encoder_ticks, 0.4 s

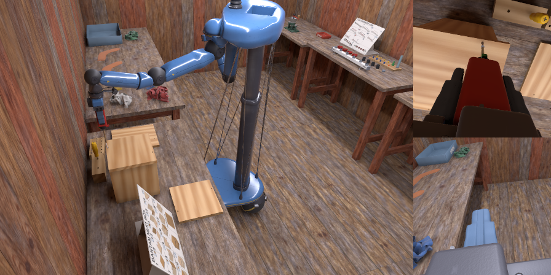R joints 47 -3 141 1 -64 -1, 407 -559 471, 67 -69 -27, -72 -70 0, 0. L joints 50 72 38 0 -109 -13, 515 725 452, 1 1 -100, 59 -81 0, 46. Torso joints 780. Base. Camera -375 1798 1300, 24 -77 -60, -95 -31 2
2578,2017,3650,2056,1324,2042,0,2612,2863,2477,2048,813,1896,46,780,0,0,2048

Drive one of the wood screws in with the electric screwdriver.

2576,2018,3652,2053,1323,2044,0,2611,2869,2469,2048,812,1896,36,780,0,0,2048
